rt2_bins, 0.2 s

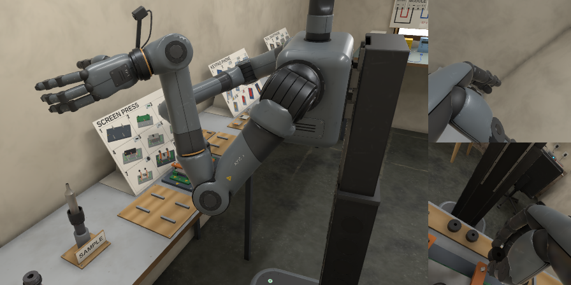R 418 -24 893, 0 0 -100, -97 25 0, 17, tips 17 30 123, 25 64 124, 6 62 123, -14 43 56. L 484 432 1346, 98 6 -17, 9 -98 16, 96, tips 17 13 122, 29 -106 123, 6 -107 125, -18 -107 121. Base. Camera -34 920 1545, 34 -81 -48, -93 -37 -3

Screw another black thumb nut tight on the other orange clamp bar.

0 132 127 128 129 127 200 249 128 128 128 128 128 128 128 128 128 128 128 128 128 128 128 128 128 128 0 128 128 128 128 128 128 128 128 128 128 128 128 128 128 128
